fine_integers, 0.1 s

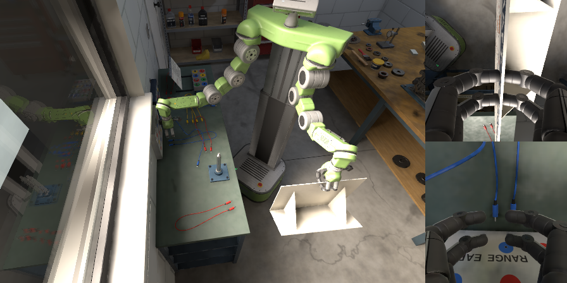R 538 -437 82, 0 0 -100, 63 78 0, 23, tips 18 -20 131, 18 19 131, -18 20 131, -18 -20 131. L 366 493 241, 0 1 -100, 70 72 1, 0, tips 18 13 129, 18 -2 128, -18 -2 129, -18 13 130. Base. Camera 1126 437 1250, -48 -41 -78, -64 77 -1
53786,-43698,8166,-10404,-29622,17,2261,1822,-1951,13074,1842,1910,13053,-1842,1965,13050,-1842,-1978,13075,36571,49287,24057,11844,29083,121,0,1842,1264,12928,1842,-164,12847,-1842,-171,12873,-1842,1284,12963,0,0,0

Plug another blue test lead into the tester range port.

53601,-43663,7602,-10410,-29641,10,2233,1822,-2005,13078,1842,1961,13049,-1842,1939,13038,-1842,-1953,13063,36582,49283,24152,11838,29070,152,0,1842,256,12254,1842,1538,11256,-1842,1535,11375,-1842,-513,11865,3,0,0
